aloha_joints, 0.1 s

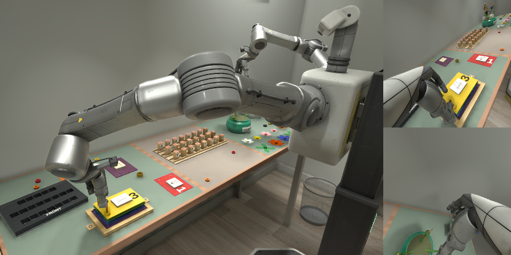R joints 86 77 -60 107 -109 94 -105, 602 -304 318, 1 0 -100, 87 -49 1, 104, tips 9 -10 133, 25 112 135, 7 113 135, -11 113 131. L joints 9 108 -40 82 160 -56 -69, 403 665 99, -12 -20 -97, -86 51 0, 14, tips 16 -30 123, 18 -72 124, 7 -47 79, -11 -43 71. Torso joints 676. Base. Camera -181 966 569, 62 -70 -36, -73 -68 5
[0.151, 1.894, -0.697, 1.426, 2.789, -0.976, -1.204, 0.13, 0.016, -0.030, 0.123, 0.018, -0.072, 0.124, 0.007, -0.047, 0.079, -0.011, -0.043, 0.071, 1.498, 1.349, -1.045, 1.862, -1.904, 1.646, -1.836, 1.00, 0.009, -0.010, 0.133, 0.025, 0.112, 0.135, 0.007, 0.113, 0.135, -0.011, 0.113, 0.131, 0.676, 0.000, 0.000, 0.000]

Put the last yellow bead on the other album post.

[0.155, 1.910, -0.693, 1.425, 2.798, -0.994, -1.195, 0.14, 0.016, -0.030, 0.123, 0.018, -0.072, 0.123, 0.007, -0.047, 0.080, -0.011, -0.043, 0.071, 1.499, 1.347, -1.045, 1.861, -1.904, 1.647, -1.836, 1.00, 0.009, -0.010, 0.133, 0.025, 0.112, 0.135, 0.007, 0.113, 0.135, -0.011, 0.113, 0.131, 0.676, 0.000, 0.000, 0.000]
